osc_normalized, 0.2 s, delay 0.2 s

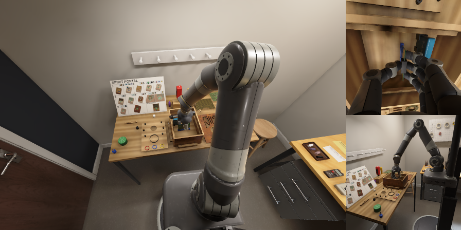R 523 20 87, 13 -3 -99, 99 7 13, 7, tips 0 -16 175, 30 9 177, 0 15 178, -30 8 177. Base. Head -5 50. Camera 16 150 822, 63 -6 -77, -9 -100 0

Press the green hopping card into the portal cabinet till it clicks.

[0.000, 0.000, 0.000, 0.000, 0.000, 0.000, 1.00, 0.000, 0.000, 0.000, 0.000, 0.000, 0.000, 0.000, 0.000, 0.000, 0.000, 0.000, 0.000, 0.000, 0.000, 0.000, 0.000, 0.000]
